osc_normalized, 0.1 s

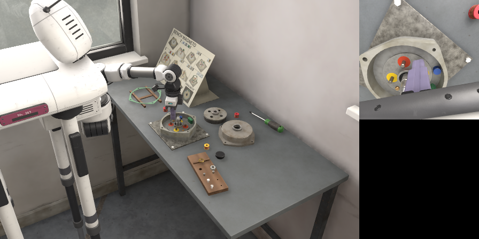R 619 62 52, 0 0 -100, 66 75 0, 0. Base. Camera -118 -1211 1065, 42 70 -57, 85 -52 0

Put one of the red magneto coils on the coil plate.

[0.000, 0.000, 0.000, 0.000, 0.000, 0.000, 0.76, 0.000, 0.000, 0.000]
